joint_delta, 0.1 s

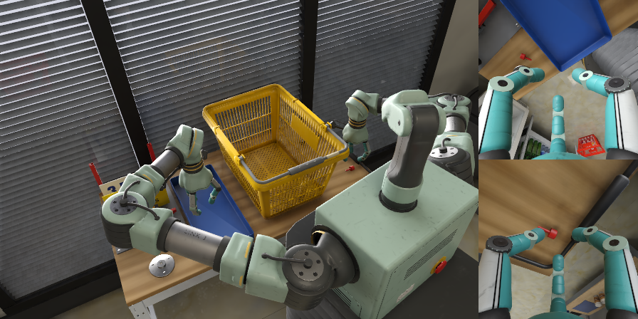R joints 66 64 -77 94 -131 98 -80, 468 -424 63, 0 0 -100, -17 -99 0, 44, tips 0 -30 147, 26 15 146, -26 15 146. L joints 101 41 -100 103 -115 103 -78, 498 207 213, 0 0 -100, -29 -96 0, 45, tips 0 30 147, 26 -15 146, -27 -15 147. Torso joints 314. Base. Camera -226 481 1054, 64 -37 -67, -57 -82 -8

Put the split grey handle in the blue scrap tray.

R505494499468506496475499t500499500i500500500m499500500 L537466550530517576743501t500500500i501500500m500500500 B500500500
